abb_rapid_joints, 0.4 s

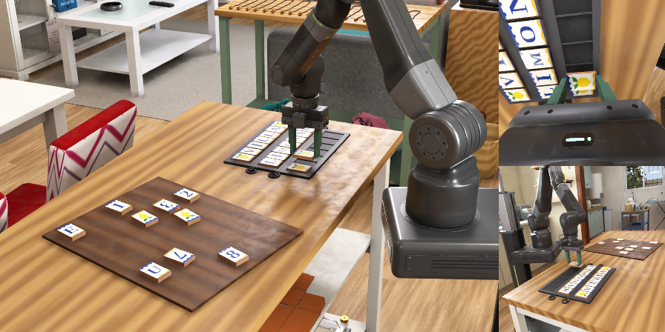R joints 42 43 98 2 40 -111, 347 -338 45, -1 4 -100, -92 39 2, 55. Torso joints 456. Camera 353 1395 834, 7 -90 -43, -100 -7 -2
MoveAbsJ [41.8,43.5,97.9,2.0,40.2,-110.5], vmax, fine, tool0;
g_MoveTo 54.6;
Set_torso [456.4];

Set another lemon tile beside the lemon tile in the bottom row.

MoveAbsJ [43.0,45.0,96.6,2.8,40.9,-112.9], vmax, fine, tool0;
g_MoveTo 41.6;
